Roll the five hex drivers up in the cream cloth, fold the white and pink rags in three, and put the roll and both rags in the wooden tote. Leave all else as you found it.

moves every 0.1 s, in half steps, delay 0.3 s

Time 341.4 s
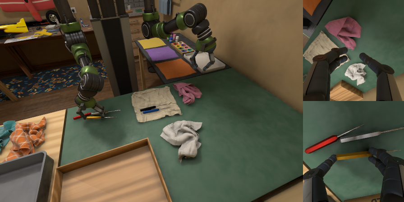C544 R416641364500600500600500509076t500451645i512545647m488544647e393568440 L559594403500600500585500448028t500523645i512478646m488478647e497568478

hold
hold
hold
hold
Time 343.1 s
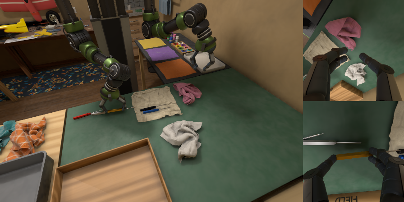C544 R447637373500600500596500526076t500451645i512545647m488544647e401567436 L559594403500600500585500448028t500523645i512478646m488478647e497568478

R606496535501494498500
R597498532
R586500528
R570504524
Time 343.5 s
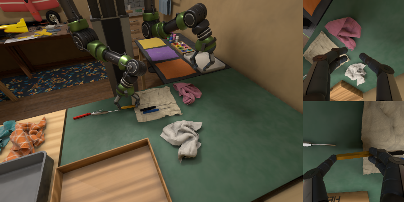C544 R465637379499600500596501530076t500451645i512545647m488544647e412564432 L559594403500600500585500448028t500523645i512478646m488478647e497568478

R559506520
R543510515
R532510511
R518514508
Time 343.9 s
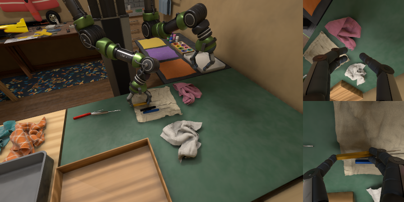C544 R480637384499600500595501531076t500451645i512545647m488544647e423560429 L559594403500600500585500448028t500523645i512478646m488478647e497568478

R509514505
R501514503
R498510499
hold
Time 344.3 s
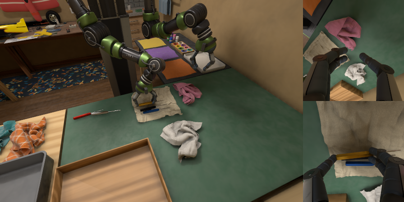C544 R486639386500600500595500531076t500451645i512545647m488544647e429558428 L559594403500600500585500448028t500523645i512478646m488478647e497568478

hold
R497500501
R497498501500498500500
hold
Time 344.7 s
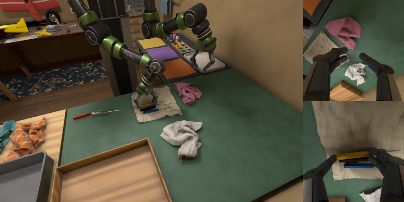C544 R487641386500600500595500531076t500451645i512545647m488544647e430557427 L559594403500600500585500448028t500523645i512478646m488478647e497568478

R497498501
hold
Rt500510500i500492500m500493500
Rt500503500i500499500m500500501
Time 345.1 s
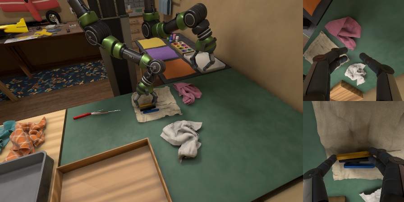C544 R487641386500600500595500532076t500451645i512545647m488544647e430557427 L559594403500600500585500448028t500523645i512478646m488478647e497568478

Rt500495500i500507500m500508500
Rt500493500i500510500m500510500
Rt500492500i500510500m500511499
Rt500496500m500506499
Ri500502500
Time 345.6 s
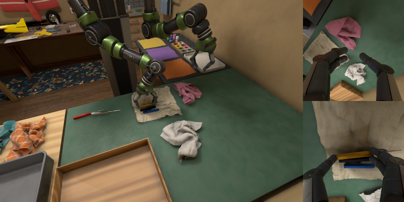C544 R487641386500600500595500532081t500449645i512548647m488548647e430557427 L559594403500600500585500448028t500523645i512478646m488478647e497568478

hold
Ri500499500m500499500
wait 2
R497494501t500495500i500504500m500504500
R497488501
R497482501
R496476501t500499500
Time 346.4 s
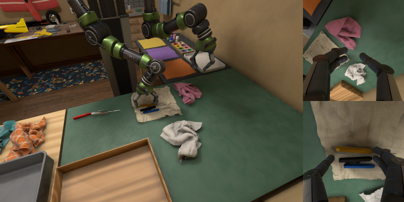C544 R487641386500600500595500532094t500444645i512555647m488555646e430557427 L559594403500600500585500448028t500523645i512478646m488478647e497568478

R479476499500502500500
R455480495500504500500
R426488489500506500500
R402494485500508500500
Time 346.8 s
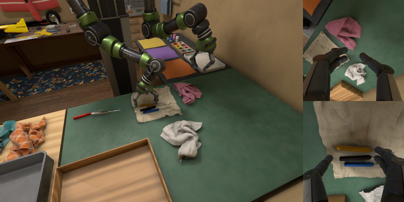C544 R487639386500600500595500532102t500439646i512559647m488559646e429557428 L559594403500600500585500448028t500523645i512478646m488478647e497568478

R384498481500510500500
R378498481500510500500
R378498481500510500500
R378498481500508500500
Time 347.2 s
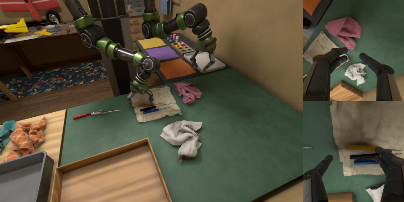C544 R477636384500600500596500529102t500439646i512559647m488559646e420562430 L559594403500600500585500448028t500523645i512478646m488478647e497568478

R378500481499508502500
R378500481499510502500
R378500481499510502500
R379500481500510500500
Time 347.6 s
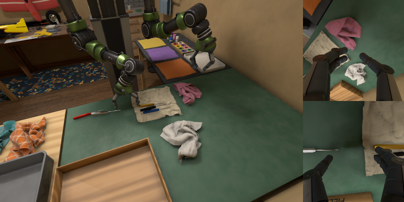C544 R457636381500600500597500524102t500439646i512559647m488559646e406566435 L559594403500600500585500448028t500523645i512478646m488478647e497568478

R390502483498508499500
R405506488
R423512490497504501500
R441516494499502502500
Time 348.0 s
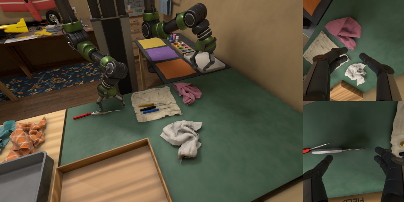C544 R438636377500600501598500519102t500439646i512559647m488559646e395568441 L559594403500600500585500448028t500523645i512478646m488478647e497568478

R457516496
R469514498
R479510499
hold
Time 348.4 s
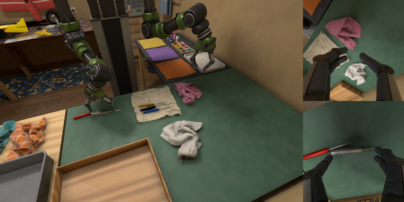C544 R424638375501600500599499516102t500439646i512559647m488559646e390568446 L559594403500600500585500448028t500523645i512478646m488478647e497568478

hold
hold
hold
R498502499500496500500
